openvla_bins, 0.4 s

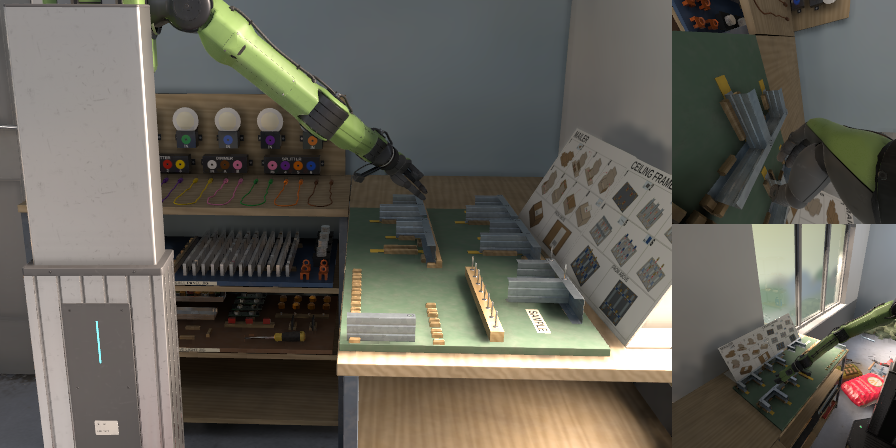R 225 -80 1956, 73 68 11, 9 -26 96, 33, tips 15 23 124, 24 71 125, 6 71 125, -10 40 66. Base. Camera 579, 0 -96 -28

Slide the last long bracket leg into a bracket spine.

129 121 99 121 77 108 88 128 128 128 128 128 128 128 128 128 128 128 128 128 128 128
